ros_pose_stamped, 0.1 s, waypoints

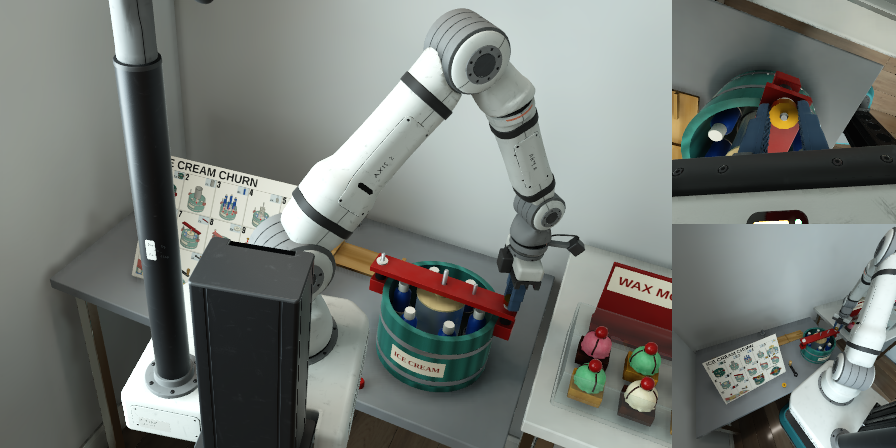R 306 -391 952, 0 0 -100, -99 -17 0, 27. Base. Camera -750 -182 1852, 80 11 -59, 18 -98 6
pose: {position: {x: 0.3055, y: -0.3912, z: 0.9521}, orientation: {x: -0.766, y: 0.643, z: -0.001, w: 0.001}}
gripper: {position: 0.0269}
base: {forward: 0.0000, left: 0.0000, turn_left: 0.000}

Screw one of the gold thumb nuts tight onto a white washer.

pose: {position: {x: 0.3060, y: -0.3902, z: 0.9524}, orientation: {x: -0.500, y: 0.866, z: -0.001, w: 0.001}}
gripper: {position: 0.0002}
base: {forward: -0.0002, left: 0.0000, turn_left: 0.000}
